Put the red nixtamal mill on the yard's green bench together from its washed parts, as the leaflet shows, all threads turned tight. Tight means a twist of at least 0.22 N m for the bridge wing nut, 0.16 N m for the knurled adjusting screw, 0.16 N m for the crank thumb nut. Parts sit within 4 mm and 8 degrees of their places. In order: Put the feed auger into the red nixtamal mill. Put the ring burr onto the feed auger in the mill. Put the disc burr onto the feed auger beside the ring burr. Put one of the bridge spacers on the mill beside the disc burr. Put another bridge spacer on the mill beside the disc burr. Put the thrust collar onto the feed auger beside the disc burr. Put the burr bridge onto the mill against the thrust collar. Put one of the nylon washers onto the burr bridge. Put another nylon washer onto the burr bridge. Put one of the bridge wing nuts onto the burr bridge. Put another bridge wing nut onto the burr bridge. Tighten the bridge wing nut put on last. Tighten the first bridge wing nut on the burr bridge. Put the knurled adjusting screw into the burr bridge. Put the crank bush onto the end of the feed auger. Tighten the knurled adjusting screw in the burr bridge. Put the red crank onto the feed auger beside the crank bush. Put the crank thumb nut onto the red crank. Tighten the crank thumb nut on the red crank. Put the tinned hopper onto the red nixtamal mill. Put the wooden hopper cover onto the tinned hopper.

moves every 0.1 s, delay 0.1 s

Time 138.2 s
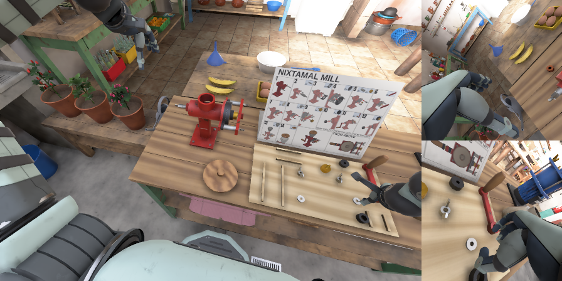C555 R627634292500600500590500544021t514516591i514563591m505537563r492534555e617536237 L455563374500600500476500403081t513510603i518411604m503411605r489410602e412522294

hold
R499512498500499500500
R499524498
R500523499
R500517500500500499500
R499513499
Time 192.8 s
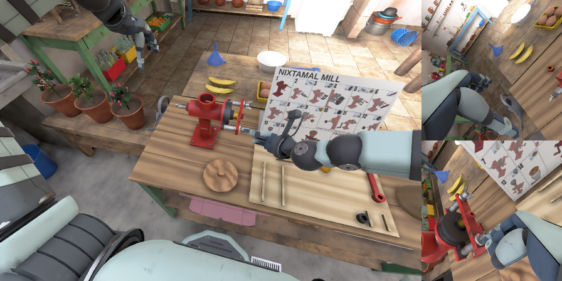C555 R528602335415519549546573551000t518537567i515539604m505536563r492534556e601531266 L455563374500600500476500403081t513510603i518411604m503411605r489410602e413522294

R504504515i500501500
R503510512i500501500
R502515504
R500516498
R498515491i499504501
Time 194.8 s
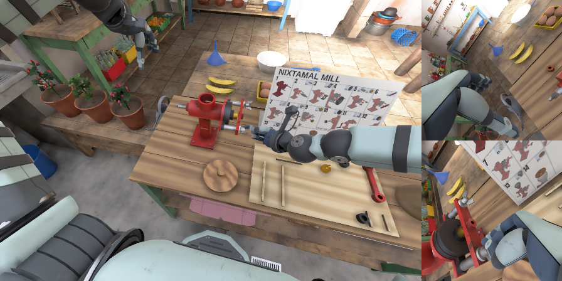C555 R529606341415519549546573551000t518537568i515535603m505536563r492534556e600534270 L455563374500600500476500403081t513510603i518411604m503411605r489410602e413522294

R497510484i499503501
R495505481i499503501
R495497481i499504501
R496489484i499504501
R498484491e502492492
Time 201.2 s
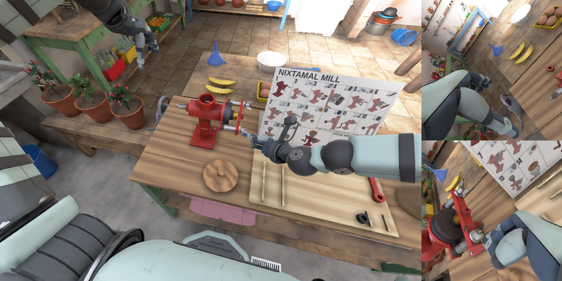C555 R527606334415519549546573551000t518537568i515539604m505536563r492534556e600533268 L455563374500600500476500403081t513510603i518411604m503411605r489410602e413522294

R501490502
R501489504
R501487506i500498499
R502485507i501496499
R502487507
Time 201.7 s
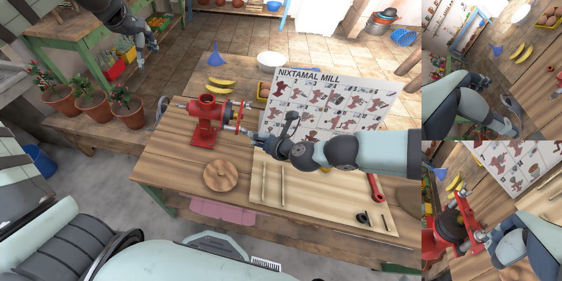C555 R527603334415521548546573550000t518537568i514545606m505536563r492534556e599530267 L455563374500600500476500403081t513510603i518411604m503411605r489410602e413522294

Ri501493498
Ri501493498
Ri501492498
R502492506i502491497
R502498501i502490497
R504504496i502490497
R515504492i502489496
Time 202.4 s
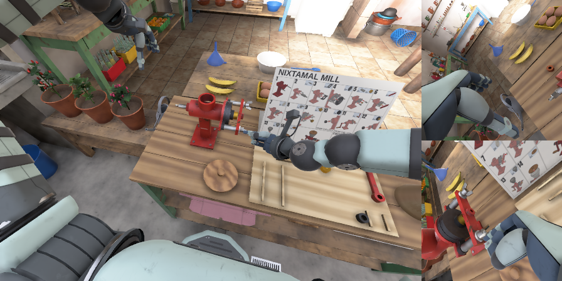C555 R527603334415520548546573550000t518537568i514545606m505536563r492534556e600530267 L455563374500600500476500403081t513510603i518411604m503411605r489410602e413522294

R523502490i501492497
R517500492e517510485
Ri500501500e508507494
hold
R499500500i500502501
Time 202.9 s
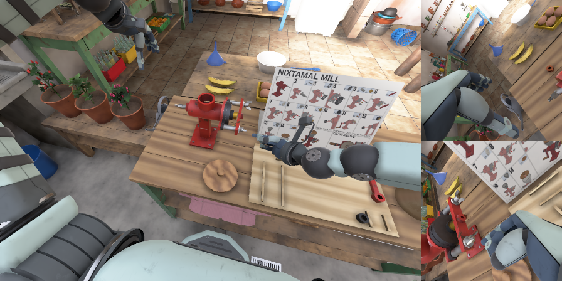C555 R534604331415519549546572551000t518536568i515536603m505536563r492534556e607534261 L455562374500600500476500403081t513510603i518411604m503411605r489410602e412522294

R500498501
R505489511504500499500
R510482525508500498500i499502501
R512486536508500499500
R513495544506500499500
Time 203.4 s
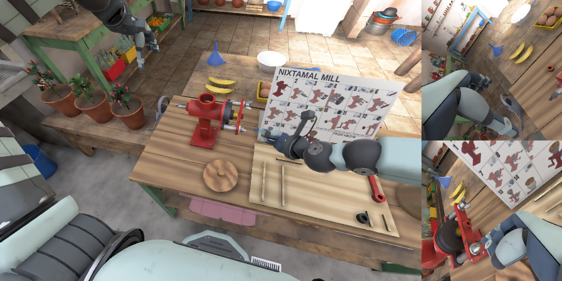C555 R537599339415517551547568556000t518537568i515538604m505536563r492534556e606535262 L455562374500600500476500403081t513510603i518411604m503411605r489410602e413522294

R513502547504500499500
R512505545
R510505538501500500500
R507504528502500500500
R504501514
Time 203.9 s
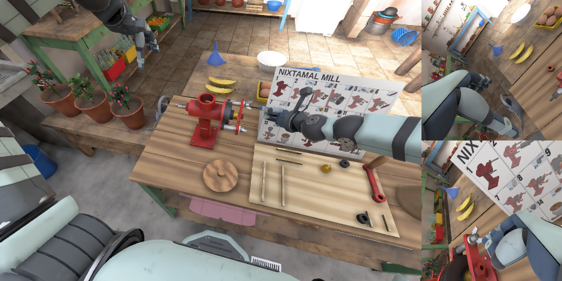C555 R542601360415515551548565559000t518537568i515539604m505536563r492534556e602539270 L455563374500600500476500403081t513510603i518411604m503411605r489410602e413522293

R502500503
hold
hold
R492499502499500499500
R483499505
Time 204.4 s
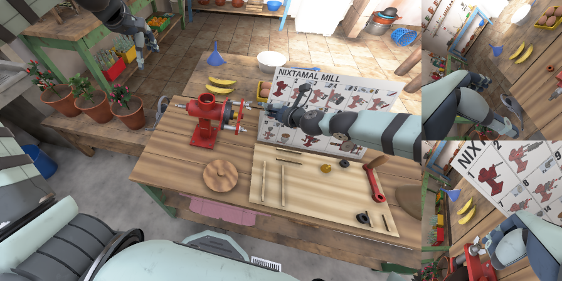C555 R543601365415515551548564560000t518537568i515539604m505536563r492534556e601541272 L455562374500600500476500403081t513510603i518411604m503411605r489410602e413522294

R482499505
R486500504500501500500
R494501508
R501504511
R503509510
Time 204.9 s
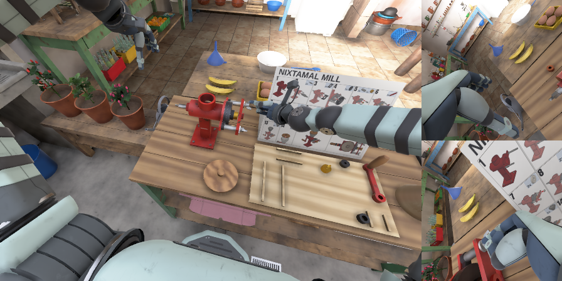C555 R537602369416516552549564559000t518537568i515539604m505536563r492534556e595541278 L455563374500600500476500403081t513510603i518411604m503411605r489410602e413522294

R502513505
R500515498
R499515492i500502501
R497512487
R496508483i499503501
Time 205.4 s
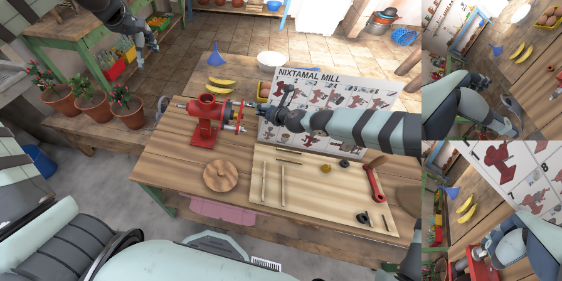C555 R537608370416515552549564559000t518537568i515538604m505536563r492534556e595545280 L455563374500600500476500403081t513510603i518411604m503411605r489410602e413522293

R495501481i499503501
R496492483
R498486488i500499500
R499482496
R501483503
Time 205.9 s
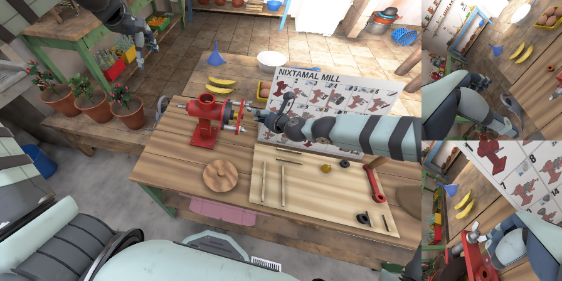C555 R535606363416516552549565559000t518537568i514545606m505536563r492534556e597541277 L455562374500600500476500403081t513510603i518411604m503411605r489410602e412522293

R502486509
R504491513i501496499
R504496516i501496499
R504506514i500497499
R503512510
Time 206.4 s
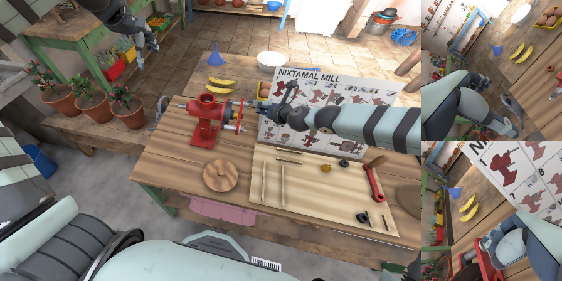C555 R536601369416516552548564559000t518537568i515539604m505536563r492534556e595540278 L455562374500600500476500403081t513510603i518411604m503411605r489410602e413522294

R502516503
R500517496
R498516489
R497511484i499503501
R496505481i499503501
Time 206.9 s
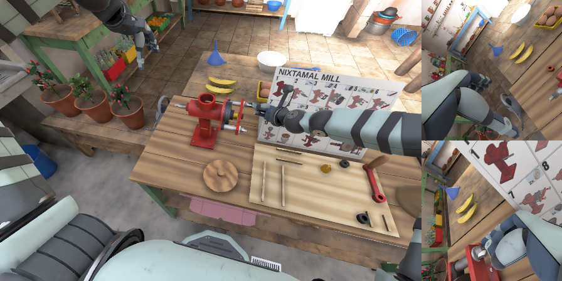C555 R536608370416515552549564559000t518537568i515538604m505536563r492534556e595545280 L455563374500600500476500403081t513510603i518411604m503411605r489410602e413522293

R495498480i499503501
R496490485
R498485491i500499500
R500483498
R501484505
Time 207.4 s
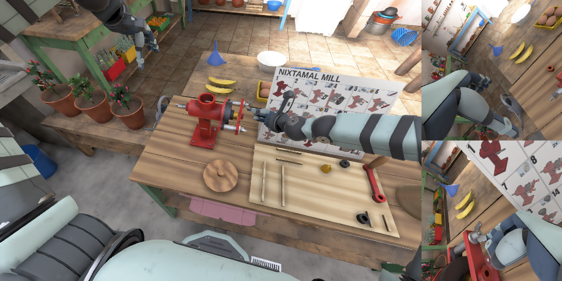C555 R535606363416516552549564559000t518537568i514545606m505536563r492534556e597542277 L455562374500600500476500403081t513510603i518411604m503411605r489410602e412522293

R503487511
R504493514i501496499
R504501515i501496499
R503509513
R502514507i500501500
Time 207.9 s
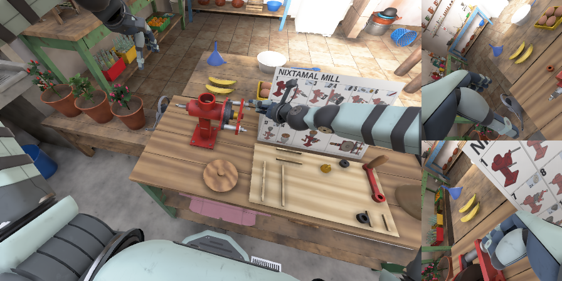C555 R536602370416516552548564559000t518537568i515538604m505536563r492534556e595541279 L455562374500600500476500403081t513510603i518411604m503411605r489410602e413522294

R501516500i499502501
R499516493i499503501
R497514487i499503501
R496509483i499504501
R496503481i499504502
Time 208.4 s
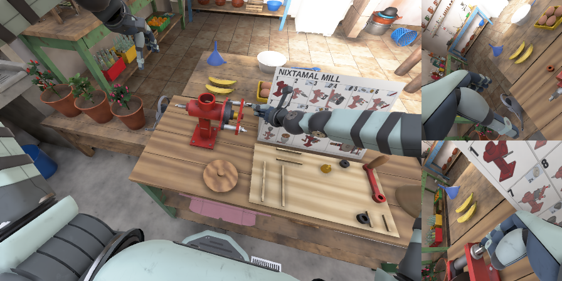C555 R536608370416515552549564559000t518537568i515536603m505536563r492534556e595545280 L455563374500600500476500403081t513510603i518411604m503411605r489410602e413522293

R495498482i499504502
R495494483i499502501
R495490488
R497488495i499498499
R499487503i501493498
